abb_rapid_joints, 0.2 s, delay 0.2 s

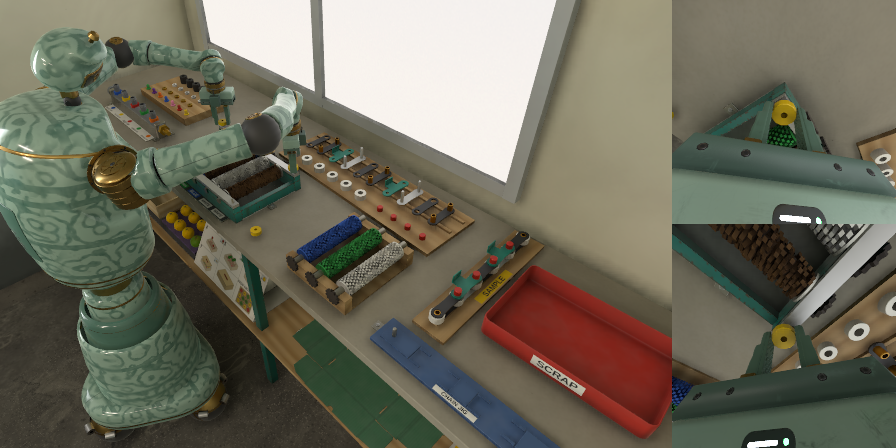R joints 117 32 -115 83 133 -90 109, 575 -204 82, 0 0 -100, 59 81 -1, 30. L joints 112 33 -107 83 -108 96 -117, 576 196 81, 0 0 -100, 70 -72 0, 31. Torso joints 266. Base. Camera -142 -1180 888, 51 56 -66, 73 -68 -2
T_ROB_R: MoveAbsJ [116.6,31.8,-115.4,82.7,132.6,-90.4,108.7], vmax, fine, tool0;
T_ROB_R: g_MoveTo 30.2;
T_ROB_L: MoveAbsJ [111.5,32.8,-107.3,82.5,-108.3,95.7,-117.1], vmax, fine, tool0;
T_ROB_L: g_MoveTo 30.7;
Set_torso [265.9];
Set_base [0.0,0.0,0.0];

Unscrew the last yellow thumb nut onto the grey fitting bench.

T_ROB_R: MoveAbsJ [109.3,34.1,-103.7,82.7,128.9,-99.0,58.6], vmax, fine, tool0;
T_ROB_R: g_MoveTo 21.2;
T_ROB_L: MoveAbsJ [108.0,33.8,-101.9,82.6,-113.3,99.5,-63.1], vmax, fine, tool0;
T_ROB_L: g_MoveTo 22.2;
Set_torso [267.3];
Set_base [-0.1,0.1,0.0];
